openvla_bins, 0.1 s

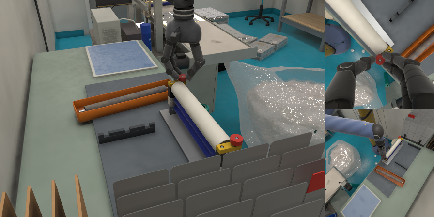R 64 -113 931, 2 85 53, -89 -22 39, 18, tips 0 -22 177, 15 16 177, -15 20 178. Base. Camera 1442, -2 -84 -54

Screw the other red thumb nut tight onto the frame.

128 128 128 128 128 128 35 128 127 128 128 129 128 128 129 128 128 128 128
